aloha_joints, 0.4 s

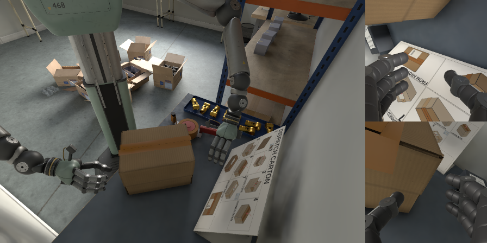R joints 28 44 -71 84 -8 24 98, 519 -56 155, 36 88 -30, 87 -20 45, 59, tips 0 -41 145, 23 35 146, 0 35 147, -23 35 147. L joints 44 65 -82 79 -18 14 46, 575 370 130, 48 -48 -74, -41 62 -67, 50, tips 0 35 145, 23 -33 146, 0 -33 147, -23 -33 146. Torso joints 926. Base. Camera 914 64 776, -64 27 -72, 35 94 4
[0.770, 1.131, -1.427, 1.379, -0.316, 0.246, 0.810, 0.40, 0.000, 0.035, 0.145, 0.023, -0.033, 0.146, 0.000, -0.033, 0.147, -0.023, -0.033, 0.146, 0.489, 0.769, -1.238, 1.461, -0.147, 0.417, 1.710, 0.46, 0.000, -0.041, 0.145, 0.023, 0.035, 0.146, 0.000, 0.035, 0.147, -0.023, 0.035, 0.147, 0.926, 0.000, 0.000, 0.000]

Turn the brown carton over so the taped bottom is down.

[0.432, 1.055, -1.330, 1.288, 0.306, 0.382, 0.731, 0.40, 0.000, 0.035, 0.145, 0.023, -0.033, 0.146, 0.000, -0.032, 0.147, -0.023, -0.033, 0.147, 0.237, 0.850, -1.273, 1.641, 0.280, 0.291, 1.131, 0.39, 0.000, -0.033, 0.145, 0.023, 0.031, 0.146, 0.000, 0.032, 0.146, -0.023, 0.031, 0.146, 0.927, 0.000, 0.000, 0.000]
